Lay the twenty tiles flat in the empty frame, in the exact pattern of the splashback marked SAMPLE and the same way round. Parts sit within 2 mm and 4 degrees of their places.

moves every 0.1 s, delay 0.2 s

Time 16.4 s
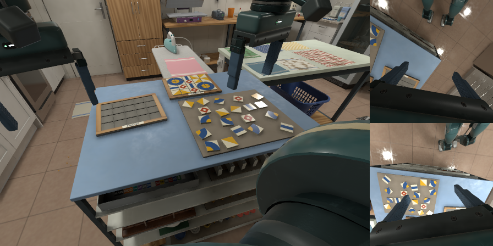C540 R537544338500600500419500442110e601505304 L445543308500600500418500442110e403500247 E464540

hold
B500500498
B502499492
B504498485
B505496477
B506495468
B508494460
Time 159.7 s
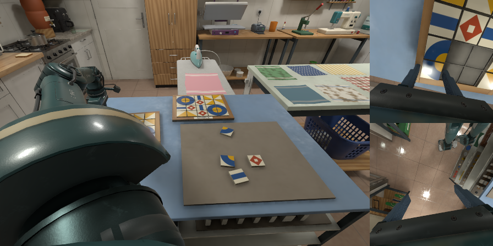C537 R609545190500600500443500582110e574506125 L406619411500600500513500401053e428543342 E555538

L504488498
L512483494500496500500e479493484
L525482489500492500500e473493478
L537484484500489500500
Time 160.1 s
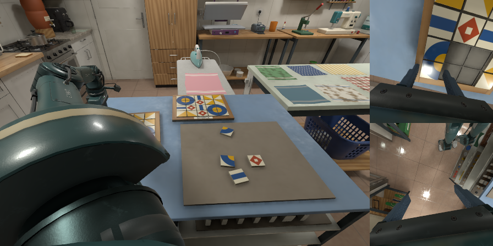C537 R609545190500600500443500582110e574506125 L407617411500600500513500401059e425542341 E555538

L546489480500487500500
L551495478500486500500
L553499477500485500500
L554501476499485500500e495498494
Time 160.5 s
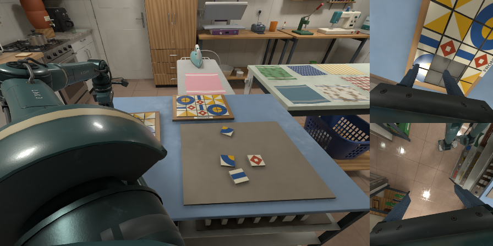C537 R609545190500600500443500582110e574506126 L421610405500600500527500404059e415538332 E555538

L553501476499485500500e498500497
L553501476500485500500e501500501
L553501476500485500500e504499504
L553500477500484499500e507502508
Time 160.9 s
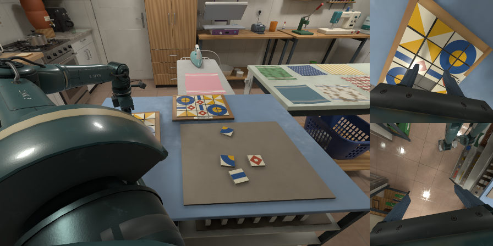C537 R609545190500600500443500582110e574506125 L443610395500600501547501412059e413537329 E555538

L553500476500484500500
L553500476500485500500
L552501476500485500500
L551500476500485500500
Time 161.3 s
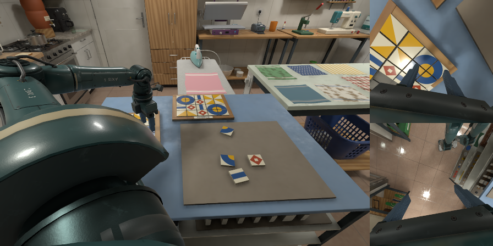C537 R609545190500600500443500582110e574506126 L465609385500600501565501424059e415537332 E555538

L552500476500485500500
L552500476500485500500
L552500475500485500500
L552500475500484500500
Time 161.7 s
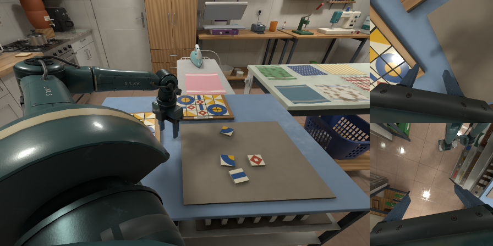C537 R609545190500600500443500582110e574506126 L488609375500600501580501440059e423539339 E555538

L552500475500484500500
L552501475500485500500e539508519
L551501475501485499500e544505517
L551502476501485499500
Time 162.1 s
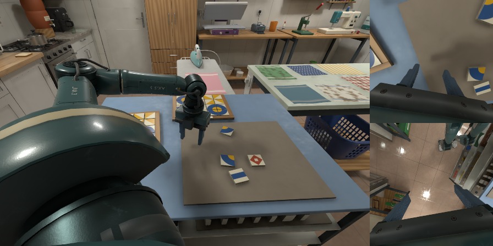C537 R609545190500600500443500582110e574506126 L507609366499600500590501457059e437544348 E555538

L549505476500486500500
L543509479500488500500
L530513485500491500500
L516513491500495500500
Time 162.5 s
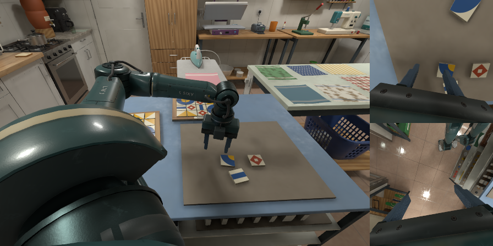C537 R609545190500600500443500582110e574506126 L531611354500600501598500479059e456547354 E555538

L506508497500498499500
hold
hold
hold
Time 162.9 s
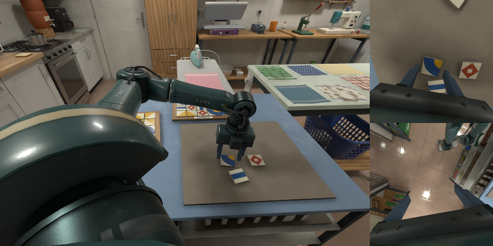C537 R609545190500600500443500582110e574506125 L539615349500600500599500487059e466550355 E555538

L499506500500501500500
L499512501500502501500
L499511501
L500506500
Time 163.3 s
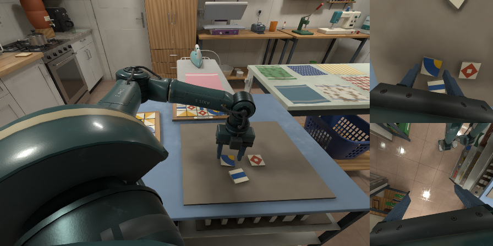C537 R609545190500600500443500582110e574506126 L539616349500600500599500487059e465550355 E555538

hold
hold
L500500500500500500480
hold
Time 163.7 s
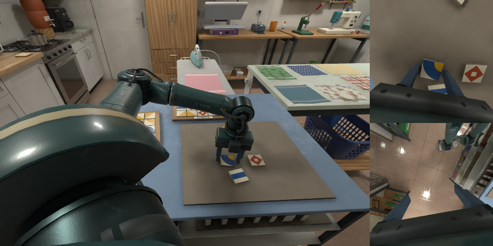C537 R609545190500600500443500582110e574506125 L539619349499600500599501486059e466551355 E555538

hold
hold
L500499500
L499491501
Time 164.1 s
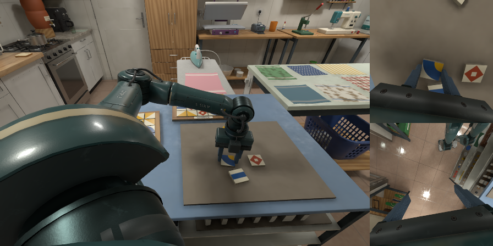C537 R609545190500600500443500582110e574506125 L539619349499600500599501486048e466551355 E555538

L496483503
L482479509499499499500
L467481515499498500500
L456486520500497500500
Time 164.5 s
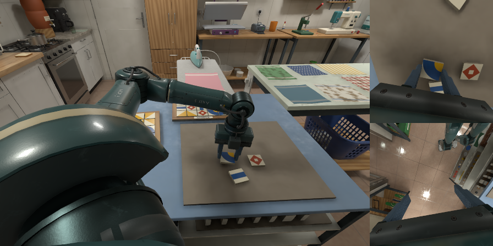C537 R609545190500600500443500582110e574506125 L538615350500600500599500486047e465550355 E555538

L452492521500497500500
L449497522500497500500
L450499522500497500500
L449500522500497501500
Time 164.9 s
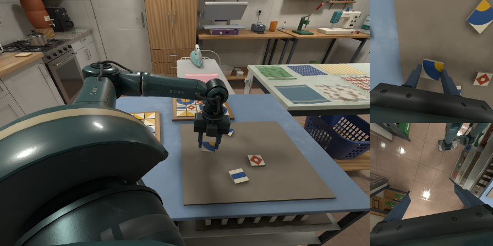C537 R609545190500600500443500582110e574506125 L522610358500600500599500489047e448546352 E555538

L449500522500496501500
L450500521500496500500
L449500521500497500500
L449500520500497500500
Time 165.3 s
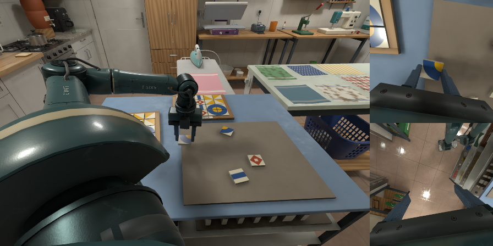C537 R609545190500600500443500582110e574506125 L498610368500600500600500495047e431542344 E555538

L448500520500497500500e474494478
L448500519500497500500
L449500519500497500500
L448500518500497501500
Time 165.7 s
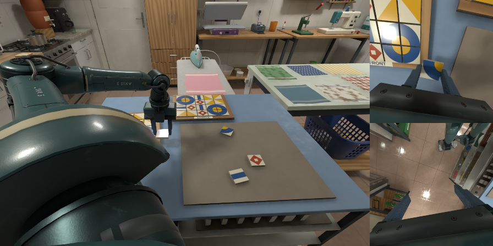C537 R609545190500600500443500582110e574506125 L476610377500600500600500499047e418538335 E555538

L448500518500497501500
L448500517500497500500e488498485
L448500517500496500500e490500487
L447499517500496500500e492500489
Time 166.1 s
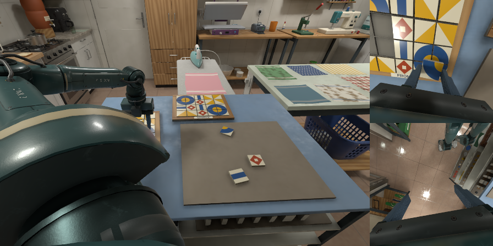C537 R609545190500600500443500582110e574506125 L454610384500600500600500504047e412535327 E555538

L448499516500497501500e495501493
L448500515501497501500
L448501516501497500500
L449503514500497500500
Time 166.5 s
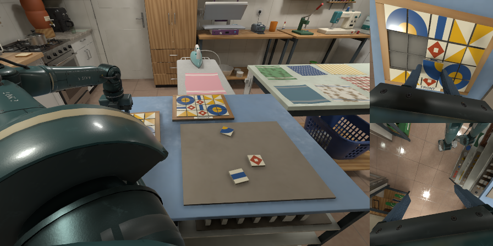C537 R609545190500600500443500582110e574506125 L432610391500600500600500509047e408536323 E555538

L454506513500497500500
L468510509
L480511506501499501500
L492507503
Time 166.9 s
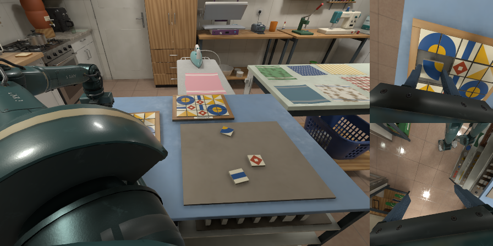C537 R609545190500600500443500582110e574506125 L412612397500600500599500513047e409537324 E555538

hold
hold
hold
L500505500
L500509500
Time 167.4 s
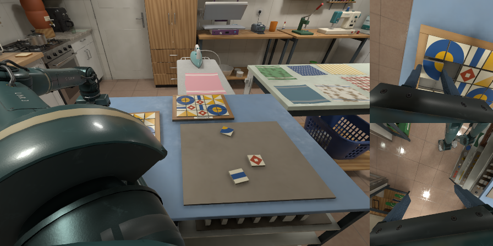C537 R609545190500600500443500582110e574506125 L408614398499600501599500513047e410538326 E555538

L500510500
L500507500
L500505500
L500504500
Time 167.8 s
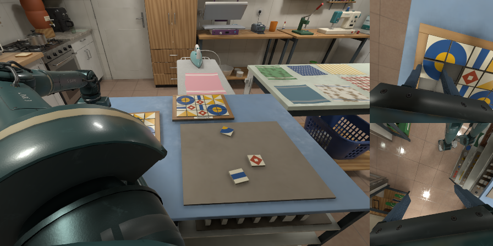C537 R609545190500600500443500582110e574506125 L408618398500600501599500513048e411538327 E555538

hold
hold
hold
L500500500499500499510
L500500500499500499506
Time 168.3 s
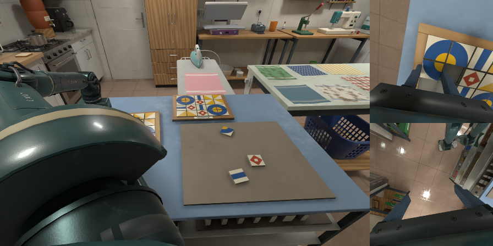C537 R609545190500600500443500582110e574506125 L408619398499600501599501513047e411538327 E555538

L500500500500500500500
hold
L501495500500500500506
L503488500500501500500
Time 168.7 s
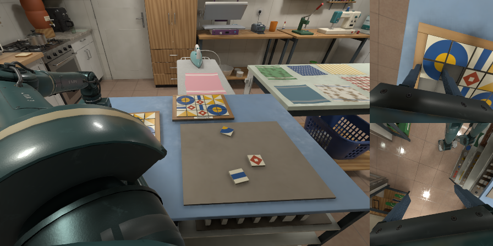C537 R609545190500600500443500582110e574506125 L408619398500600500599500513053e411539327 E555538

L513483499500502500500e495499494
L530481498500504500500
L544484498500506500500
L550491497500507500500
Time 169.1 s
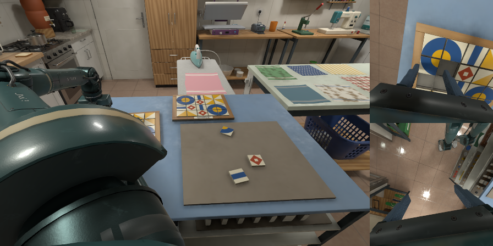C537 R609545190500600500443500582110e574506125 L412613398500600501599500511059e410538326 E555538

L554496497500507500500
L555499497500507500500
L555500497500507500500
L555501497499507500500
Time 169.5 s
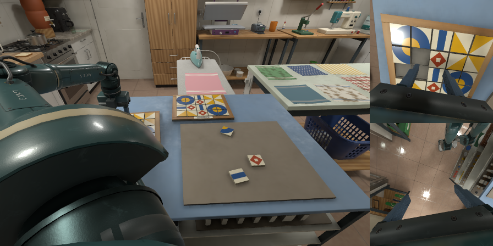C537 R609545190500600500443500582110e574506126 L433609397499600501600501501059e411536327 E555538

L555501497499507500500
L555500497500507499500
L554500497500507499500
L555500497500508500500
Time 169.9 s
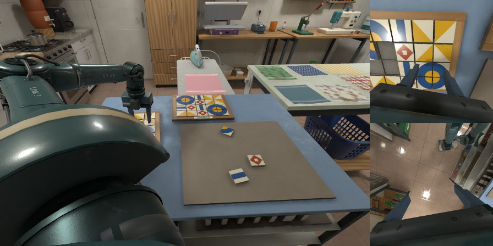C537 R609545190500600500443500582110e574506125 L457610395499600500600501491059e417537333 E555538

L555501497500508500500
L555500497500507500500
L555500497500507500500
L555500497500507500500
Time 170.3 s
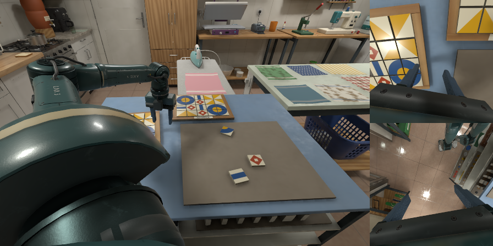C537 R609545190500600500443500582110e574506125 L480610394500600500598500480059e426540341 E555538

L554500497500507499500e535506518
L554500498500507499500e537503516
L555500498500507500500
L555500497500507500500
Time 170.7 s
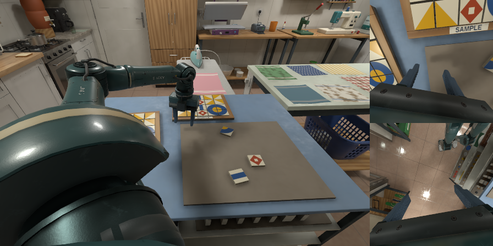C537 R609545190500600500443500582110e574506125 L502610393500600500596500471059e440544349 E555538

L554500497501507500500
L555501497501508500500
L554503497500508500500
L551506497500507499500
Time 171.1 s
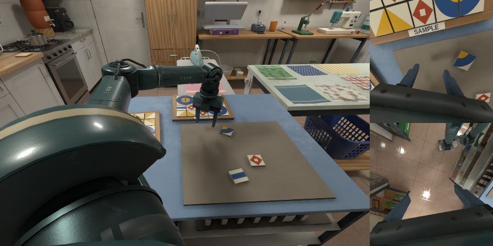C537 R609545190500600500443500582110e574506125 L525610391500600500592500461059e458546354 E555538

L540510498500505499500
L526513498500503500500
L513511499
L505506500
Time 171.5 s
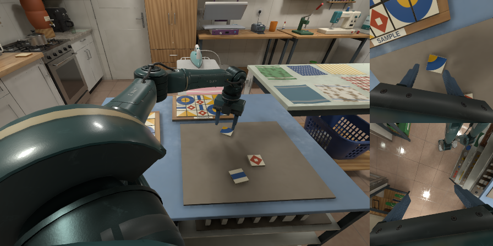C537 R609545190500600500443500582110e574506125 L543612390500600500588500453059e477549355 E555538

hold
hold
hold
L499507501500502499500
L500512501500503499500
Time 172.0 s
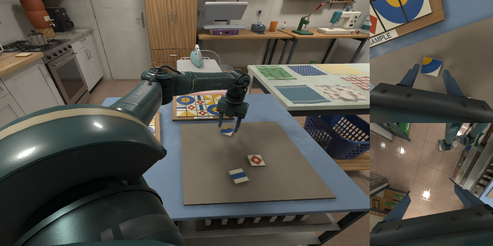C537 R609545190500600500443500582110e574506125 L547615390500600500588500452059e482550354 E555538

L500511501
L501506500
hold
hold
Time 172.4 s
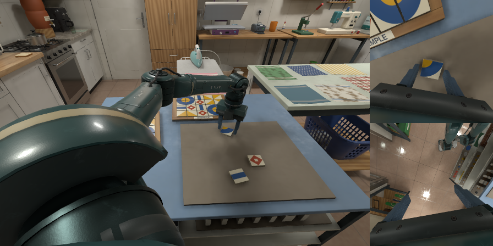C537 R609545190500600500443500582110e574506125 L547619390501600500587499450059e482552354 E555538

L500500500500500500479
hold
hold
hold
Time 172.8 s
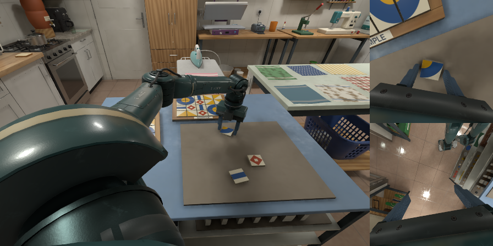C537 R609545190500600500443500582110e574506125 L547619390501600500587499450055e482552354 E555538

L500499500
L499492500
L495483501
L481479502500497500500
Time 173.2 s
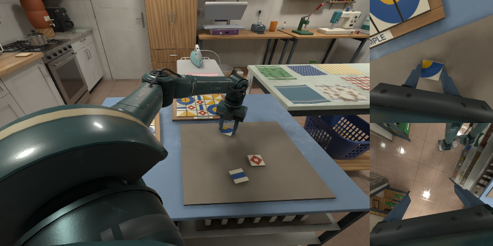C537 R609545190500600500443500582110e574506125 L547619390501600500587499450047e482552354 E555538

L465480503500494500500
L452486503500492500500
L448492504500492500500
L445497504500492501500
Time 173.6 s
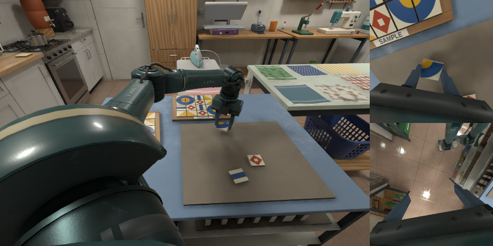C537 R609545190500600500443500582110e574506125 L539612391501600501588500453047e473548355 E555538

L445500504499492501500
L446501504499492500500
L445500504500492500500
L445499503500492500500
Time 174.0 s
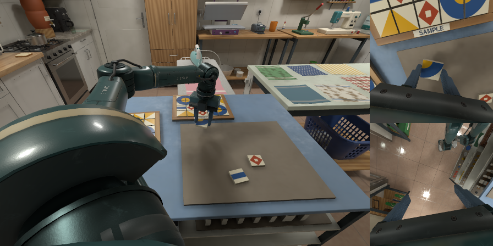C537 R609545190500600500443500582110e574506125 L517610393500600501593500464047e453546353 E555538

L446500503500492500500
L447500504500491500500
L445500504499491501500
L446499504499492501500
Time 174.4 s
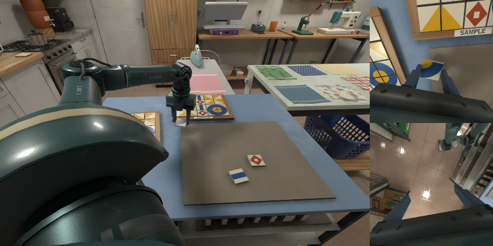C537 R609545190500600500443500582110e574506125 L494610394501600501597499475047e436543347 E555538

L445500504500492500500
L446500504500492500500e474495481
L446500504500492500500
L447499504500492500500
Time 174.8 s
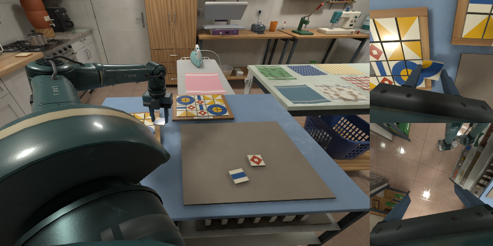C537 R609545190500600500443500582110e574506125 L471610396500600500599500487047e424539340 E555538

L445500504500492501500
L446500504500492501500
L447501504500491500500
L449503504500492500500e491500489
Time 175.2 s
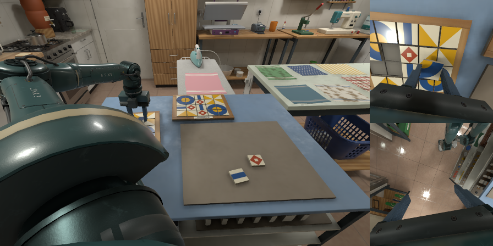C537 R609545190500600500443500582110e574506125 L448610398500600500600500499047e416537332 E555538

L453506503500493501500e494503493
L466509502500495501500
L480511502501497500500
L492507501
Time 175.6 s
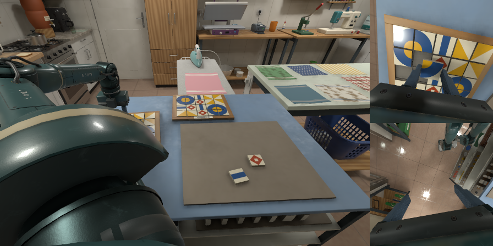C537 R609545190500600500443500582110e574506126 L427611399500600500599500511047e412537328 E555538

hold
L500500500
hold
L500501500
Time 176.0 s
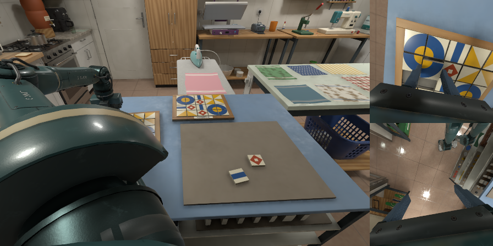C537 R609545190500600500443500582110e574506125 L421614400500600501599500513047e412537328 E555538

L500504501
L500508501
L500508501
L500506500
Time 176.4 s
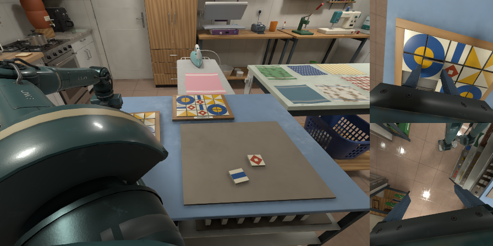C537 R609545190500600500443500582110e574506126 L421615400500600501599500513047e412537329 E555538

L500503500
L500502500
hold
L500501500
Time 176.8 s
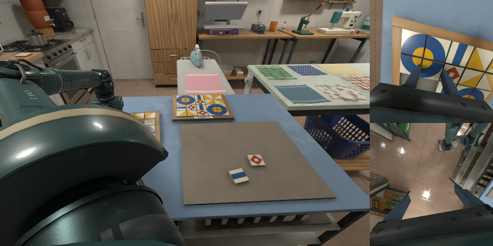C537 R609545190500600500443500582110e574506126 L421618400500600501599500513047e413538329 E555538

hold
hold
L500501500499500500510
L500501500499500500506
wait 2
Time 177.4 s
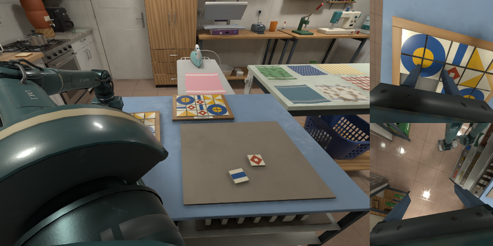C537 R609545190500600500443500582110e574506126 L421618400500600501599500513051e413538330 E555538

L502497500500500501507
L504489499
L514483496
L530481493500499500500
